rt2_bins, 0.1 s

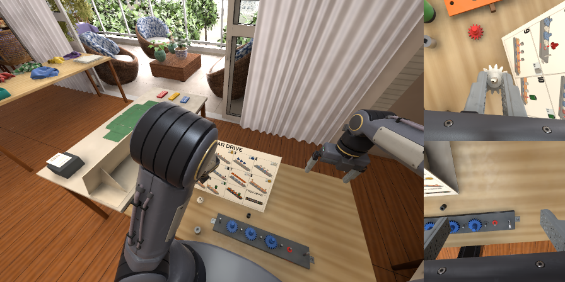R 481 -239 1122, 0 0 -100, 0 -100 0, 110. L 380 234 978, 15 35 -92, 92 -39 0, 17. Base. Camera 49 28 1598, 66 25 -71, 35 -94 0

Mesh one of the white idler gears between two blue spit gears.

0 128 128 128 128 128 128 0 121 112 127 128 129 133 255 128 128 128
